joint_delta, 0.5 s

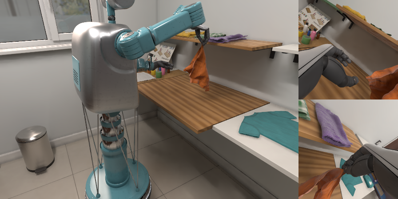R joints 120 15 -98 84 64 -104 102, 590 -122 1162, 16 -14 -98, 75 -63 21, 0, tips 14 46 124, 22 50 126, 4 47 124. L joints 16 18 -50 128 -42 -69 134, 479 50 995, 74 -62 -26, -65 -76 0, 45, tips 15 -17 124, 21 -77 125, 4 -77 125. Torso joints 311. Base. Camera -279 -979 1328, 45 79 -41, 87 -50 -2

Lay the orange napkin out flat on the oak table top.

Rt507535480i496474486m501490495 L516490501478515515497501t500500500i500500500m500500500
